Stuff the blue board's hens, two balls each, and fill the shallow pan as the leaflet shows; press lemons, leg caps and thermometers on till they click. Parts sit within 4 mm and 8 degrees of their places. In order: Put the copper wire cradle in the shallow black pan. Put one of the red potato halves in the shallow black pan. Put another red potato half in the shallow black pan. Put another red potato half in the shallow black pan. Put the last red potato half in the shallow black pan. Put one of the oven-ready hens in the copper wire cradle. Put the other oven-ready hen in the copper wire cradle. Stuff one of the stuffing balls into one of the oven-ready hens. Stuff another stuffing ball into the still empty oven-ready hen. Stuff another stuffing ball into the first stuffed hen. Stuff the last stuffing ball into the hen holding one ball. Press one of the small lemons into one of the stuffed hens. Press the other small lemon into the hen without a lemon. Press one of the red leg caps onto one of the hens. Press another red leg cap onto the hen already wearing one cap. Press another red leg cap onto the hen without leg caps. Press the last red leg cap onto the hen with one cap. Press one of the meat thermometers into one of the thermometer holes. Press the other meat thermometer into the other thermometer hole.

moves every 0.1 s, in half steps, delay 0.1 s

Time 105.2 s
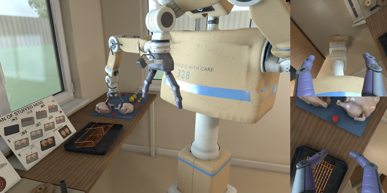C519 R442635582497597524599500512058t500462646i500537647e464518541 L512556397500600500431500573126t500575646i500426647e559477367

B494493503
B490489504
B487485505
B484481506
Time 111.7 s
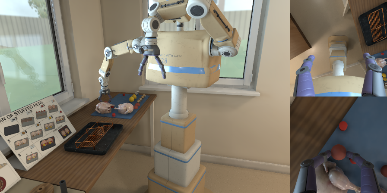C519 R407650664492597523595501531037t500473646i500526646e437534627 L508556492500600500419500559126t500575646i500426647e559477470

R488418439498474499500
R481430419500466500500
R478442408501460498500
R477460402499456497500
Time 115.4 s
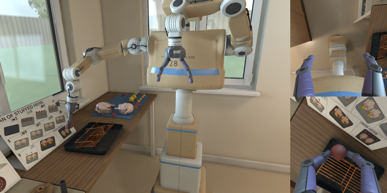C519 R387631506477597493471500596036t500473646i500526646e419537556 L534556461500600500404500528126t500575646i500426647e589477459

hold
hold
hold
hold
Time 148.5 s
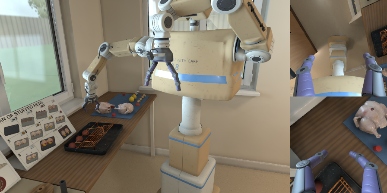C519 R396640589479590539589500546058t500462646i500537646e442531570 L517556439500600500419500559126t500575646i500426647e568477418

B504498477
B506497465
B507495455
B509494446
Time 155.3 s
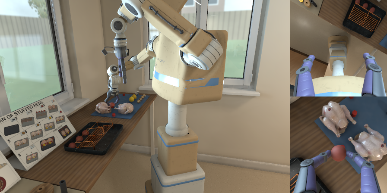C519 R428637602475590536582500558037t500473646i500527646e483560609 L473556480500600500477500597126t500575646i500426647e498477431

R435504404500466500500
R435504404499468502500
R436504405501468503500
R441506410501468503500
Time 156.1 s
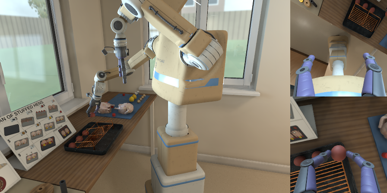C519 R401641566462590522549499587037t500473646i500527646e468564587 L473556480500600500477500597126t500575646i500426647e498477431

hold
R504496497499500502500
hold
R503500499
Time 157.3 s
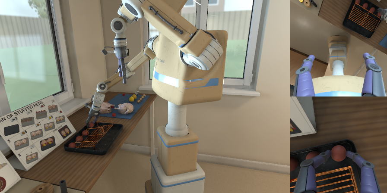C519 R400661564462590520547501588037t500473646i500527646e468570579 L473556480500600500477500597126t500575646i500426647e498477431

R503510499
hold
hold
hold
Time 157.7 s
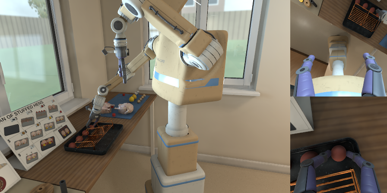C519 R400664564461590520547501588037t500473646i500527646e468570578 L473556480500600500476500597126t500575646i500426647e498477431

Rt500507499i500490498
Rt500501500i500499500
Rt500498500i500502500
Rt500496500i500504500
Rt500494500i500506500
Rt500494500i500507500
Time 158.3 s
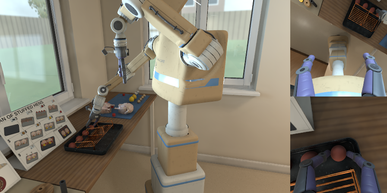C519 R400664564461590520547501588043t500469646i500528646e468570578 L473556480500600500476500597126t500575646i500426647e498477431

Rt500496500i500508501
Rt500499500i500509501
Ri500510501
Ri500510501
R505486503i500510501
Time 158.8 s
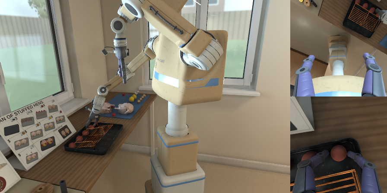C519 R400664564461590520547501588049t500465646i500531646e468570578 L473556480500600500477500597126t500575646i500426647e498477431

R505466503i500510501
R503444502
R504426500i500501500
R513426514498510499500t500494500i500501499e507486533
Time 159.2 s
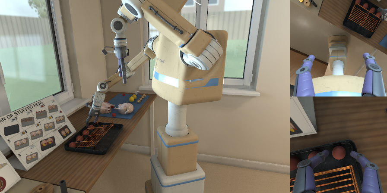C519 R400654564461590520547501588058t500465646i500540647e468567585 L473556480500600500477500597126t500575646i500426647e498477431

R528436536494526499500
R545456559489540499500t500487500i500508500
R556472577487552499500i500508500
R562484582484558500500t500490500i500510500
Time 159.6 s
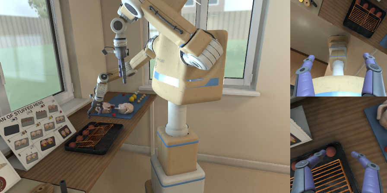C519 R409644576466591523569508572075t500454646i500545647e474566595 L473556480500600500477500597126t500575646i500426647e498477431

R564488586484560500500t500491500i500510500
R562488585485560498500t500490500i500510500
R564488586485560498500t500490500i500510500
R566488587485560498500t500492500i500508500
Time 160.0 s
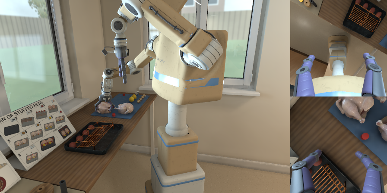C519 R422642595477594524593515534098t500442646i500557647e483564606 L473556480500600500476500597126t500575646i500426647e498477431

R564488586484560500500t500491500i500509500
R564488586484560500500t500493500i500507500
R565488589485560498500t500493500i500507500
R564488586482560499500t500494500i500507500
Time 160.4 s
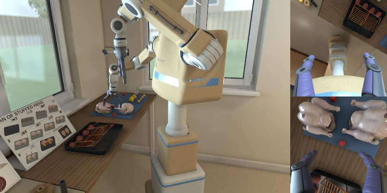C519 R434641612485597521598516493116t500433646i500566647e491559615 L473556480500600500477500597126t500575646i500426647e498477431

R566488587482560499500e543460538
R564486586484558500500t500496500i500504500
R564486586484558500500
R560488582487554499500i500502500
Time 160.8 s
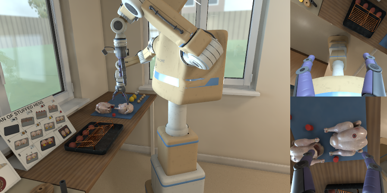C519 R450639633494599512582512444126t500426646i500573647e502546626 L473556480500600500476500597126t500575646i500426647e498477431

R555488574487550499500
R547488559488542500500
R542490548493534501500
R532492534496522500500
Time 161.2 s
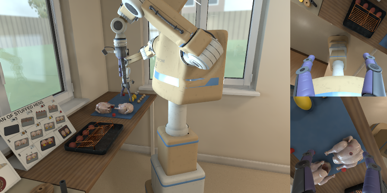C519 R458637646496600505561506421126t500426646i500574647e505542628 L473556480500600500476500597126t500575646i500426647e498477431

R516494511498510499500
R507494499500502500500
hold
R505496496
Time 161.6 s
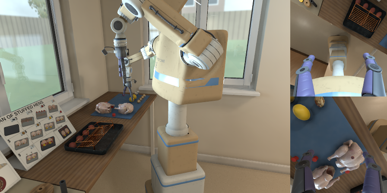C519 R461637650497600503556505417126t500426646i500574647e507541628 L473556480500600500476500597126t500575646i500426647e498477431

Rt500498499i500501499
Rt500491495i500509496
Rt500481488i500519489
Rt500477483i500525484
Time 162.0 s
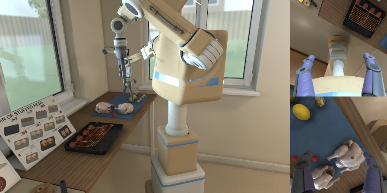C519 R461637649497600503556505417126t500420643i500579645e507541628 L473556480500600500477500597126t500575646i500426647e498477431

Rt500481485i500520486
Rt500490491
hold
Ri500502498
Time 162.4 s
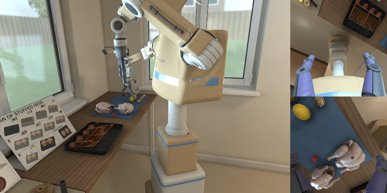C519 R461637649497600504556505417126t500398626i500602629e507541628 L473556480500600500477500597126t500575646i500426647e498477431

hold
Rt500512510i500487508
hold
R505496498t500511509i500487508
Rt500512509i500490507
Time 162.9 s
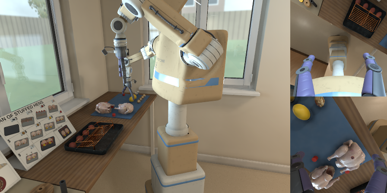C519 R461637649497600503556505417126t500410636i500590637e506541628 L473556480500600500477500597126t500575646i500426647e498477431

Rt500506504i500494504
Rt500506504i500495504
Rt500503501i500495502
Rt500510504i500485506
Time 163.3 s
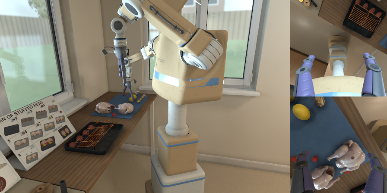C519 R461637650497600503556505417126t500418642i500583641e506541628 L473556480500600500477500597126t500575646i500426647e498477431

Rt500503501i500493503
Rt500508503i500484506
Rt500496499i500506498
hold
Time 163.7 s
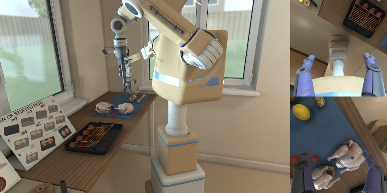C519 R461637650497600503556505417126t500425644i500570647e506541628 L473556480500600500477500597126t500575646i500426647e498477431

hold
hold
hold
hold
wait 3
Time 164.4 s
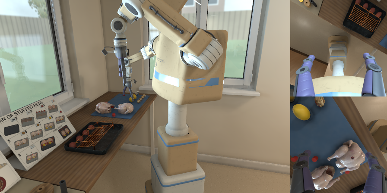C519 R461637650497600503556505417126t500419643i500580643e506541628 L473556480500600500477500597126t500575646i500426647e498477431

hold
hold
hold
R506494497
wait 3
B497498504
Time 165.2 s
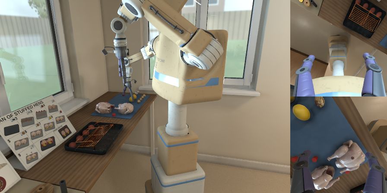C519 R461637650497600504556505417126t500419643i500580643e507541628 L473556480500600500477500597126t500575646i500426647e498477431

B492494511
B487489519
B482485528
B478482535
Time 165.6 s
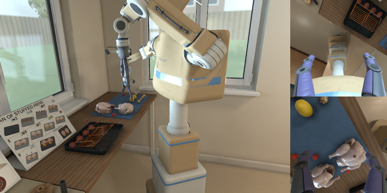C519 R456637650497600503560505420126t500419643i500580643e503541632 L478556482500600500471500596126t500575646i500426647e506477434

B473478542
B469474548
B466471554
B464469557
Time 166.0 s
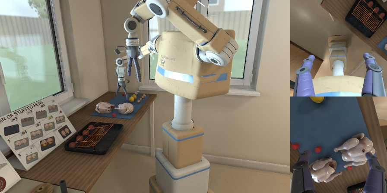C519 R444637650496600503571505430126t500419643i500580643e493541638 L490556486500600500458500591126t500575646i500426647e524477443

B462467561
B461466562
B460466562
B460466563
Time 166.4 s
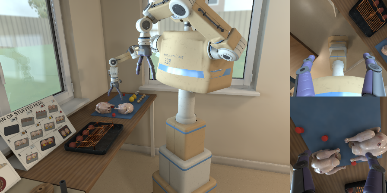C519 R428637648496600502583505445126t500419643i500580643e479541645 L504556495500600500441500581126t500575646i500426647e546477460

B463468559
B464468557
B466470554
B470474548
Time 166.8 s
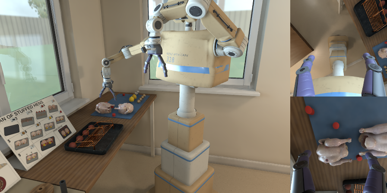C519 R415637643496600501592505460126t500419643i500580643e465541649 L515556506500600500428500569126t500575646i500426647e563477478

B473478542
B477481535
B483485527
B487490520
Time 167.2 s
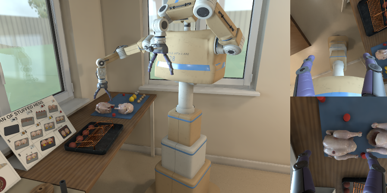C519 R406637639495600501595505470126t500419643i500580643e455541650 L522556514500600500421500561126t500575646i500426647e572477491

B493495511
hold
hold
hold
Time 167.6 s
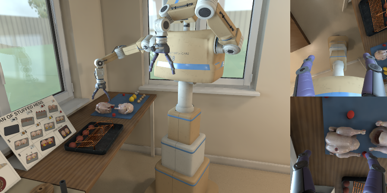C519 R405637637495600501596505472126t500419643i500580643e454541650 L523556515500600500420500560126t500575646i500426647e574477493

hold
hold
hold
hold
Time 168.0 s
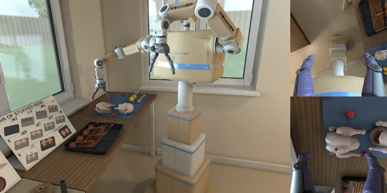C519 R405637638495600501596505472126t500419643i500580643e454541650 L523556515500600500420500560126t500575646i500426647e574477493

hold
R511514504 L504498500
R517536507
R518548508
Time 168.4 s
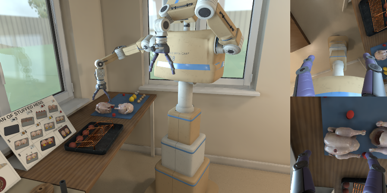C519 R406642638496600501596504472126t500419643i500580643e454544650 L523556515500600500420500560126t500575646i500426647e574477493

R518552505502500501500
R512544502
R506528501
R504512500
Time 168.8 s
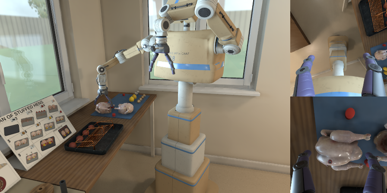C519 R408652639496600501596505472126t500419643i500580643e455551647 L523556515500600500420500560126t500575646i500426647e574477493

hold
R504496500
Rt500508503i500495503
Rt500514504i500489504
Ri500489503
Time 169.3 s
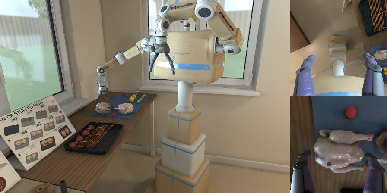C519 R408652639495600502596505472126t500423644i500578644e455551647 L523556515500600500420500560126t500575646i500426647e574477493

Rt500506501i500490502
Rt500499499i500487500
Rt500491498i500494501
Rt500497500i500493502
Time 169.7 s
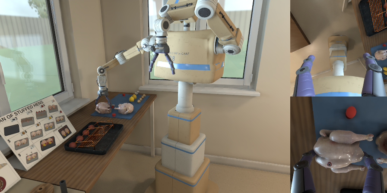C519 R408652639495600501596505472116t500430646i500563647e455551647 L523556515500600500420500560126t500575646i500426647e574477493

Rt500509504i500481504
Rt500522506i500466503
Rt500520505i500467502
Rt500525504i500464498
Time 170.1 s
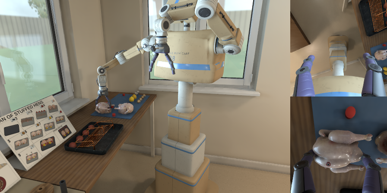C519 R408652639495600502596505472111t500431647i500559649e455551647 L523556515500600500420500560126t500575646i500426647e574477493

hold
hold
hold
hold
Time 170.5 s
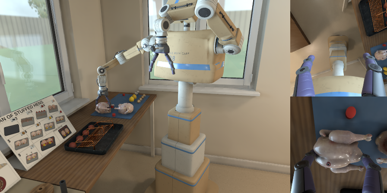C519 R408652639495600502596505472107t500432647i500556648e455551647 L523556515500600500420500560126t500575646i500426647e574477494

R506474501
R505450503
R503428502
R507414495498502499500
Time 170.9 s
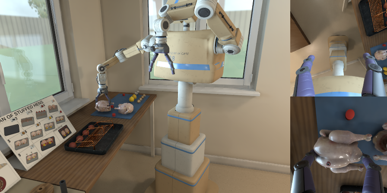C519 R408644639495600502596505472108t500432647i500556648e455544651 L522556515500600500420500560126t500575646i500426647e574477493

R514416478497508494500
R521428459495518488500
R525450438492528482500
R527470431489532478500
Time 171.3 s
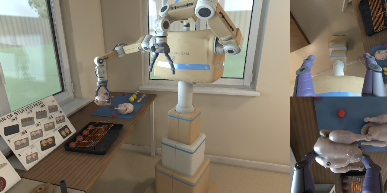C519 R411631631503600498592497460108t500432647i500556648e453537651 L523556515500600500420500560126t500575646i500426647e574477493

R524478440490530481500
R520482461492522486500
R515486481496512491500e488500484
hold
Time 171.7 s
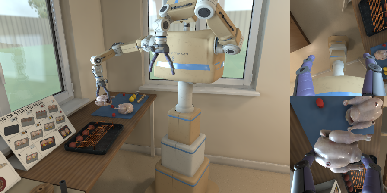C519 R414629621513599491583485446108t500432647i500556648e449535647 L522556515500600500420500560126t500575646i500426647e574477493

hold
hold
hold
B504502505
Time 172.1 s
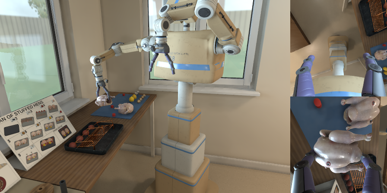C519 R414629621514599491582484446108t500432647i500556648e449534646 L523556515500600500420500560126t500575646i500426647e574477493

B511506513
B519511523
B526517532
B533521540
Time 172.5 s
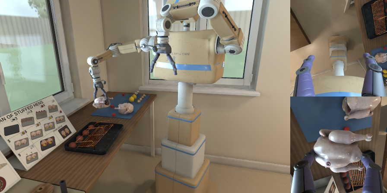C519 R411629602514599492586484451108t500432647i500556648e443534629 L525555504500600499416500554126t500575646i500426647e578477484

B537523546
B539525548
Rt500522504i500466499 B540526549
B540525549
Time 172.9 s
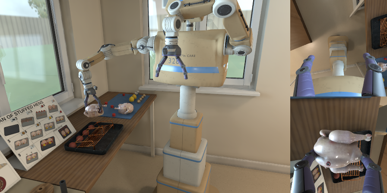C519 R407629558515599494592484464108t500432647i500556648e435534590 L535556477500600500409500541126t500575646i500426647e590477467

R508490507499500502500 B537523545
B533520540
B527517533
B520512524
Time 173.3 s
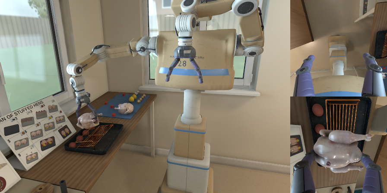C519 R408629521515599496596484476108t500432647i500556648e433533557 L545556456500600500405500530126t500575646i500426647e601477454

B512507515
R505492507
hold
hold
